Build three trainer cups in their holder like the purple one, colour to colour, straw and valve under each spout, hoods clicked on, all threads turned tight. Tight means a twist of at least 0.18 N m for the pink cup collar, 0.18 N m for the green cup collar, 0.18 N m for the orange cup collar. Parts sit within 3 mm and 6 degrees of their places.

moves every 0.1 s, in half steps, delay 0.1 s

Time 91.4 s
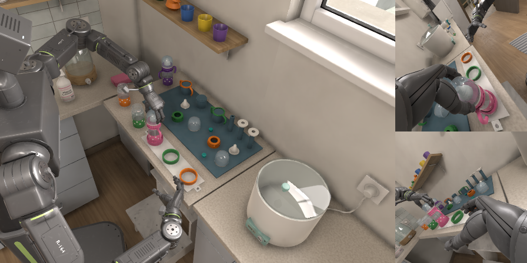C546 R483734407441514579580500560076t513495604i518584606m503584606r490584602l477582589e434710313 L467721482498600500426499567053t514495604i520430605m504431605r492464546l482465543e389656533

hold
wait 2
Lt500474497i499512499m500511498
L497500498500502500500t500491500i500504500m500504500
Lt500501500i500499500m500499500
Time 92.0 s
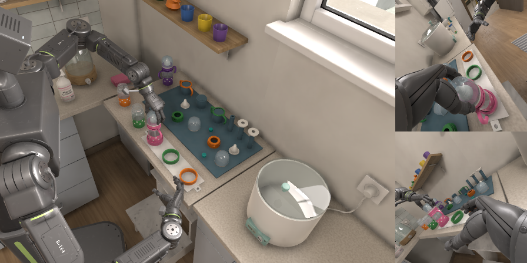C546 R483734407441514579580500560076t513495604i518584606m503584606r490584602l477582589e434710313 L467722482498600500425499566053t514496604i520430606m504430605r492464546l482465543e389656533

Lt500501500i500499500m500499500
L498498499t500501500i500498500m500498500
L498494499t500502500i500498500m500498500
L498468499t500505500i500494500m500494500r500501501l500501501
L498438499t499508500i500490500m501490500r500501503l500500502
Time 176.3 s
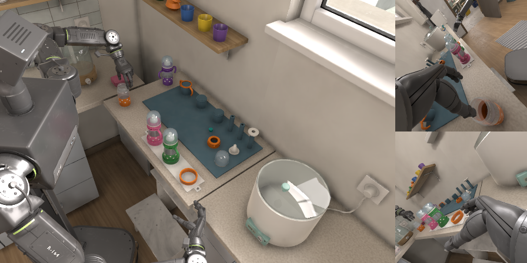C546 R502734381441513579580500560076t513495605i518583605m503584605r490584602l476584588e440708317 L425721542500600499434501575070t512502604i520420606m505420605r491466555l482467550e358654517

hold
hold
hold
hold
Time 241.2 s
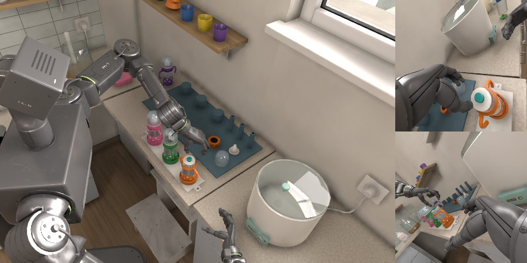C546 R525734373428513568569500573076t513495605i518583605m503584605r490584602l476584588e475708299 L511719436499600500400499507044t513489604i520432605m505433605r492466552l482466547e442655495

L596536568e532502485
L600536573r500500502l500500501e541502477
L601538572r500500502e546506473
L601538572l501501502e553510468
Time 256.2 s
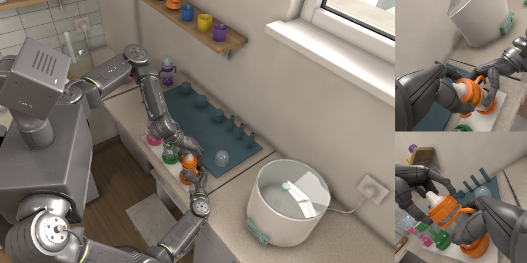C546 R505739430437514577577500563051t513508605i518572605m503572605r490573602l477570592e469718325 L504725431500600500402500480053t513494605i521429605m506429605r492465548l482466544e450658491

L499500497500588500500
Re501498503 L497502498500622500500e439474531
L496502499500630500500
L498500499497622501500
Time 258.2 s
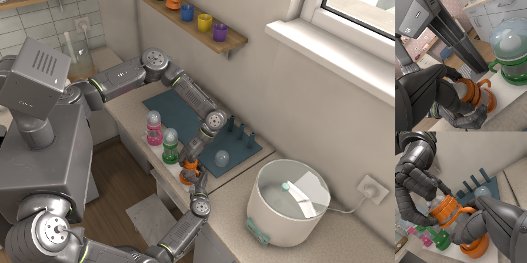C546 R505739430437514577578500563051t513508605i518572605m503572605r490572602l477569592e468718325 L504726430500600499584500554053t513494605i521429605m506429605r492465547l482465543e469651476

L499498497t500493500i499504500m500503500
Lt500501500i500499500m500499500
L497498498501494498500t500501500m500499500
L497500498503460499500t500502500i500498500m500498500
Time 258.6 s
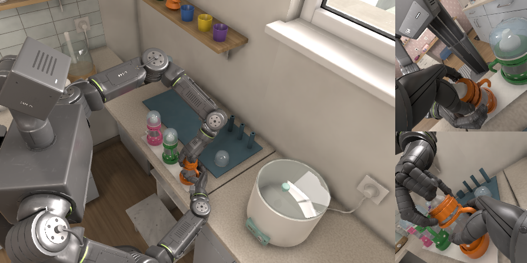C546 R505739430437514577578500563051t513508605i518572605m503572605r490572602l477569592e469718325 L505726430500600499584501554056t513496605i520427605m506427606r492465547l482465543e469651475

L498500499503418499500t500502500i500498500m500498500e460500543
L498500499500386500500t500505500i500494500m500494500r500500501l500500501
L497498501500374500500r500502503l501502502
L497496501498372499500t499503500r500501505l500502504
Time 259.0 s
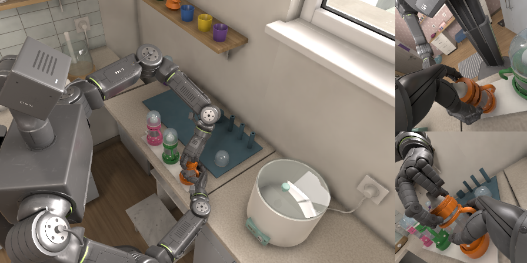C546 R505739430437514577577500563051t513508605i518572605m503572605r490572602l477569592e468718325 L505726430500600501551499586064t513499605i521423605m506424606r492465547l482465543e463651481

L497496501498372499500t499500500l500501503e414506561
L497498498498370499500i499500500r500500502l500500502e413512555
L497498498498372499500r500500502l500500501e426510542
L498498496498378499500l500500501e440508532
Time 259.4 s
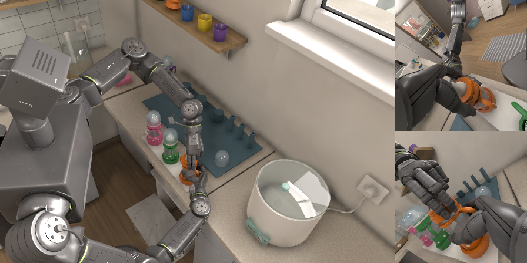C546 R505739430437514577577500563051t513508605i518572605m503572605r490572602l477569592e468718325 L504726431499600502478498598067t512501605i520421605m506421606r492466552l482467547e449651492

Re499498504 L497496493498386499500l500500501e454524522
Re501502503 L496498492499386497500r500500502l500500501e466546516
L499496494499380497500r500500502l501500503
L501494498501374496500
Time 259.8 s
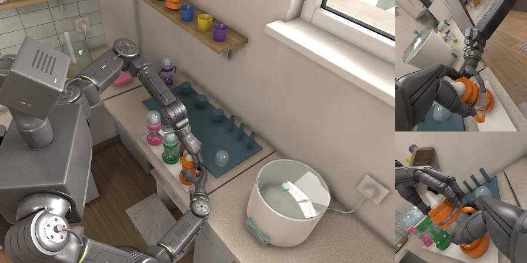C546 R505739430437514577577500563051t513508605i518572605m503572605r490572602l477569592e468718325 L504727431497600501421497562067t512501605i520421605m506421606r492466554l482467548e440655496

Rt500526495m501492499r500496500 L504494498500370493500
L504494498502378494500e565522466
L502496497502390494500e577508460
L500498493501404498500e596462446
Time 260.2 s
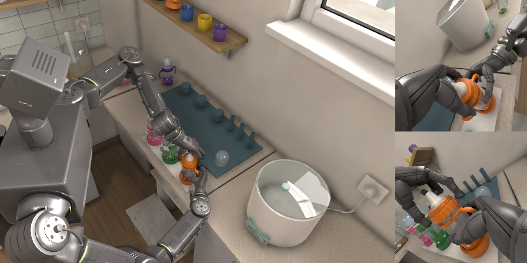C546 R505739430437514577577500563051t512508605i518572605m503572605r490573602l477570592e468718325 L504726431499600500400499493067t512501605i520421605m506421606r492466555l483467550e444662494

L498500492500400500500e625388405
L499498497503388499500e639338362
L500494507507376500500e624338337
L501490510509372501500e592378343
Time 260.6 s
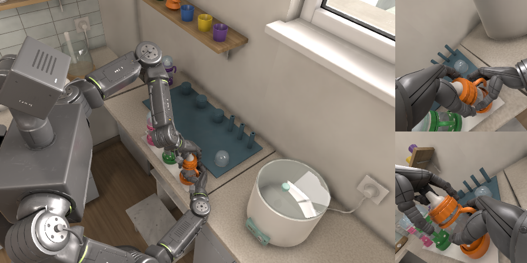C546 R505739430437514577577500563051t512508605i518572605m504572605r490573602l477570592e468718325 L504727429499600497422497438067t512501605i520421605m506421606r492466555l483467550e463648481

L501490506507400500500e556426383
L499492502506440499500e529464431
Le512486472
hold
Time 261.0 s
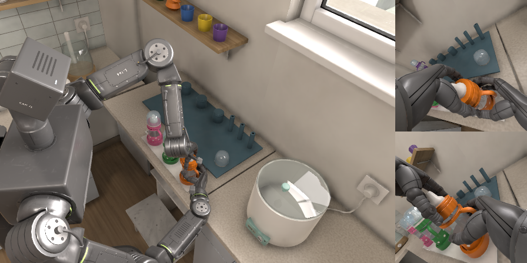C546 R505739429437513577577500563051t512508605i518572605m504572605r490573602l477570592e468718325 L505726430500600500465500406067t512501605i520421605m506421606r492466555l483467550e475632461

hold
hold
Rt502526495
Lt500497500i500503500m500504500
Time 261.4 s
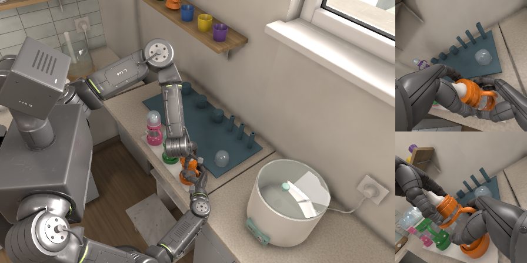C546 R505739430437514577577500563051t512508605i518572605m504572605r490573602l477570592e468718325 L505726431500600500466500406067t512501605i520421605m506421606r492466555l483467550e476632459

L498498499500502500500t500492500i500509500m500509500e501492491
Lt500489500i500511500m500512500e501490491
Lt500490500i500511500m500512500
L497498498500514500500t500499500i500499500m500501500
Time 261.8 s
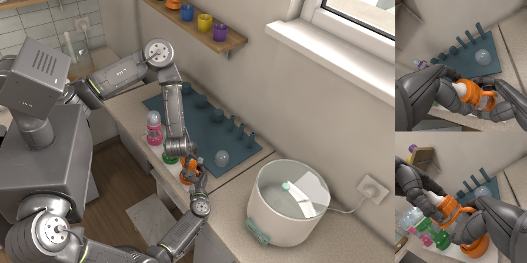C546 R505739430437514577577500563051t513508605i518572605m504572605r490572602l477569592e468718325 L505726431500600500465500406055t512496605i520428605m506428606r492466555l483467550e476631459

L498500499500550500500t501490500i500503500m500504499r500500499l500500499e486486517
L498500499500590500500t501479499i499508500m499508498r500500497l500500498
L497500498500616500500t501474497i499512499m499512497e456492567
L495498497500626500500l500500498e436518604
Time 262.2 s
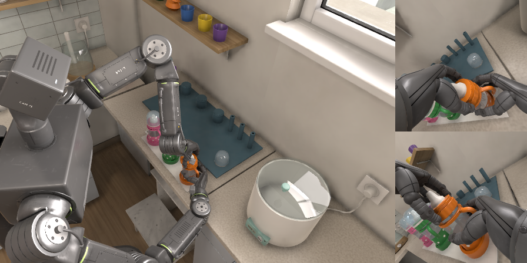C546 R505739430437514577578500563051t513508605i518572605m504572605r490572602l477569592e468718325 L505726431500600500437500422054t513495605i520429606m505429605r492466553l482467549e474629461

L495498497498628499500t500474496m500512497r500500498l500500498e417540622
L497500498498628499500i499512499r500500498e401552629
L496500499498628499500t499476497r500500498l501500498e396554614
L497498498498624499500m501513498r499500498e404548590
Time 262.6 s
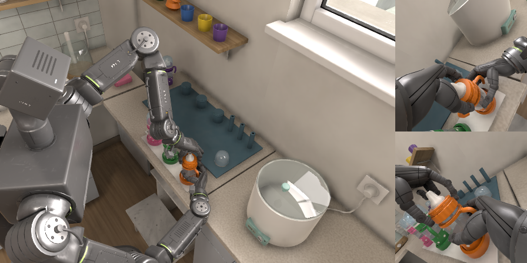C546 R505739430437514577578500563051t513508605i518572605m504572605r490572602l477569592e468718325 L504726430499600500401499486053t513494605i519429605m505428605r492466551l482467547e461633478

L496498499498616499500e427534560
L497500498498606499500r500500498l500500498e449522538
L498498499498594499500
L499498497498582499500
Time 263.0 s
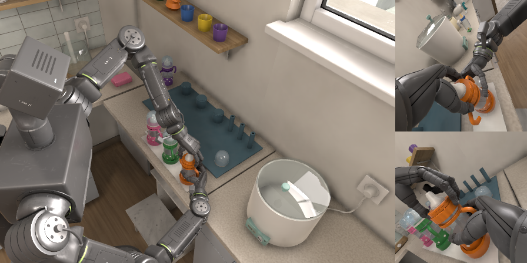C546 R505739430437514577578500563051t513508605i518572605m504572605r490572602l477569592e468719325 L504726430499600501418498557053t512494605i520429605m505428605r492466549l482467545e447640491

L501498498498572499500e499516504
L501498498498570499500t502476497r499499499l500499499e493546514
L498500499497584501500e497580515
L496500499497604501500
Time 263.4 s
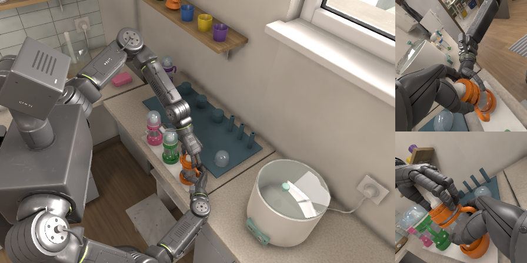C546 R505739430437514577578500563051t513508605i518572605m504572605r490572602l477569592e468718325 L504726430500600502445499583053t513494605i520429605m506428605r492466548l482466544e446642492

L497498498496620502500
L497498498496626502500
L498498496497628501500t500476497r500499499l500499499e579526449
L498498496499628502500e587512437
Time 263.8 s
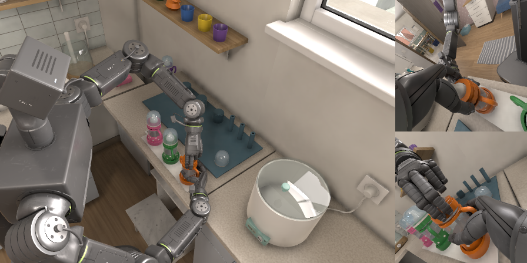C546 R505739430437514577578500563051t513508605i518572605m504572605r490572602l477569592e468718325 L504726431500600500510500599053t513494605i520429605m505428605r491465547l482466543e450654491

L498498496500628500500e588500429
L498498496502626501500e587482419
L497498498502594501500
L498496499502554501500
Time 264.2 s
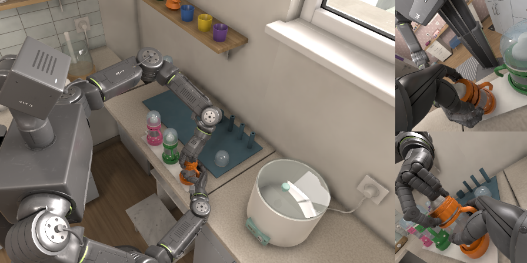C546 R505739430437514577578500563051t513508604i518572605m504572605r490572602l477569592e468718325 L504727431501600499575500566053t513494605i520429606m506429605r491465547l482465543e464654481

hold
hold
hold
hold
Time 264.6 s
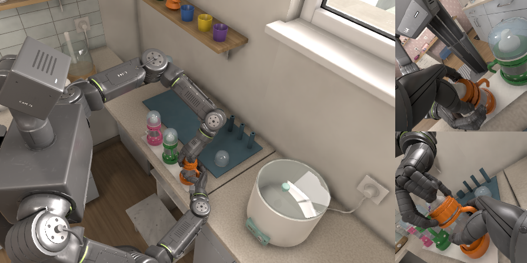C546 R505739430437514577578500563051t513508604i518572605m504572605r490572602l477569592e468718325 L504726431500600500584500554053t513494605i520429606m506429605r491465547l482465543e468653477

hold
Lt499485499i500507500m500508499
L498498496500502500500t500497500i500501500m500501500e504492493
Lt500501500i500499500m500499500
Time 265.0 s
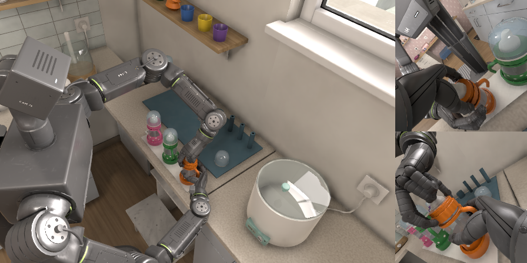C546 R505739430437514577578500563051t513508604i518572605m504572605r490572602l477569592e468718325 L504726431500600500584500554053t513495605i520429606m506428605r491465547l482465543e468653476

L498498496500496500500t500501500i500498500m500498500
L497498498500460500500t500501500i500498500m500498500
L497498498500418500500t500502500i500497500m500497500e460500543
L498498499500386500500t500505500i500494500m500494500r500500501l500501502
